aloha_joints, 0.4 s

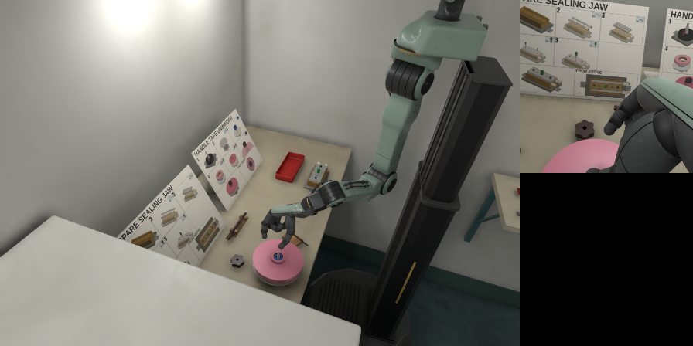R joints -60 -7 122 -33 -83 85, 397 342 144, 17 44 -88, 93 -36 0, 32, tips 20 22 149, 20 92 150, 8 53 88, -13 48 78. Torso joints 783. Camera 220 1140 1052, 22 -76 -61, -95 -30 3
[-1.044, -0.125, 2.128, -0.571, -1.444, 1.490, 0.27, 0.020, 0.022, 0.149, 0.020, 0.092, 0.150, 0.008, 0.053, 0.088, -0.013, 0.048, 0.078, 0.783]

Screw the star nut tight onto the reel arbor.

[-0.835, -0.007, 2.083, -0.330, -1.416, 1.003, 0.33, 0.020, 0.017, 0.148, 0.020, 0.095, 0.150, 0.008, 0.052, 0.089, -0.014, 0.048, 0.080, 0.783]
